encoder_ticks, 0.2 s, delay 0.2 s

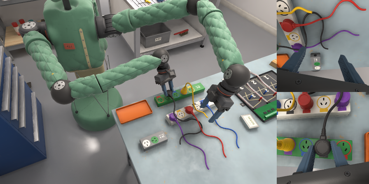R joints 87 -18 -84 86 -121 91 77, 589 494 81, 42 19 -89, 41 -91 0, 36. L joints -42 121 35 82 -48 74 -88, 818 584 179, 10 -32 -94, 99 -5 13, 76. Torso joints 483. Camera 1179 189 844, -63 14 -77, 22 98 0
3043,1846,1098,3031,676,3087,2929,36,1572,3425,2446,2981,1498,2886,1047,76,483

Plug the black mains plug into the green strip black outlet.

3038,1847,1093,3031,673,3083,2929,27,1572,3425,2446,2980,1498,2886,1047,76,483
